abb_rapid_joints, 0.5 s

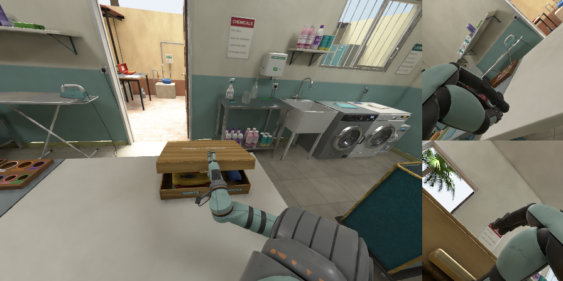R joints -14 41 -7 131 -43 -77 109, 397 -441 1012, 71 -59 -39, 30 -26 92, 81, tips 13 -11 103, 18 86 105, 3 89 105. L joints -9 61 -25 138 -11 -48 85, 383 249 914, 56 -10 -82, -81 15 -57, 0, tips 12 -41 100, 21 -40 103, 3 -40 105. Torso joints 277. Base. Head -49 29. Camera 99 -69 1427, 53 -66 -53, -75 -66 7
T_ROB_R: MoveAbsJ [-14.3,41.3,-7.3,130.7,-43.0,-76.9,108.6], vmax, fine, tool0;
T_ROB_R: g_MoveTo 80.6;
T_ROB_R: Set_thumb [12.5,-11.0,102.9];
T_ROB_R: Set_index [17.9,85.8,105.4];
T_ROB_R: Set_middle [3.2,88.8,105.5];
T_ROB_L: MoveAbsJ [-9.3,61.0,-25.4,138.3,-10.7,-48.4,85.2], vmax, fine, tool0;
T_ROB_L: g_MoveTo 0.0;
T_ROB_L: Set_thumb [11.5,-40.9,100.3];
T_ROB_L: Set_index [20.7,-40.2,103.4];
T_ROB_L: Set_middle [2.7,-39.7,104.6];
Set_torso [276.6];
Set_base [0.0,0.0,0.0];
Set_head [-48.8,28.5];

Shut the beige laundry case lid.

T_ROB_R: MoveAbsJ [-15.6,39.3,-11.6,125.0,-50.8,-76.9,116.2], vmax, fine, tool0;
T_ROB_R: g_MoveTo 80.3;
T_ROB_R: Set_thumb [12.7,-10.3,103.6];
T_ROB_R: Set_index [17.8,89.1,104.6];
T_ROB_R: Set_middle [3.3,88.7,105.6];
T_ROB_L: Set_thumb [6.4,-36.7,101.0];
T_ROB_L: Set_index [21.1,-39.5,103.0];
T_ROB_L: Set_middle [2.6,-41.4,105.5];
Set_head [-48.6,28.6];
